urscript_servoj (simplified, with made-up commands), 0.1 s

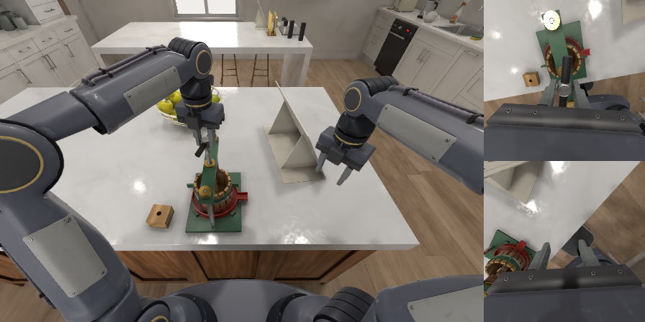R joints -32 4 -22 98 -19 83 59, 381 -239 278, 0 0 -100, -72 -70 0, 53. L joints -12 26 23 73 -26 94 17, 466 102 316, 0 0 -100, -29 -96 0, 30. Torso joints 589. Base. Head 0 47. Camera 52 -1 683, 68 0 -73, 0 -100 0
right: servoj([-0.5513, 0.0626, -0.3815, 1.7077, -0.3232, 1.4470, 1.0232])
right: rq_move(131)
left: servoj([-0.2048, 0.4554, 0.3987, 1.2682, -0.4613, 1.6416, 0.2995])
left: rq_move(185)
set_torso([0.589])
set_base([0.000, 0.000, 0.0000])
set_head([-0.0017, 0.8211])

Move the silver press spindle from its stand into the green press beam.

left: servoj([-0.2044, 0.4555, 0.3985, 1.2714, -0.4610, 1.6387, 0.3006])
left: rq_move(151)
set_base([0.000, 0.000, -0.0001])
set_head([-0.0006, 0.8211])
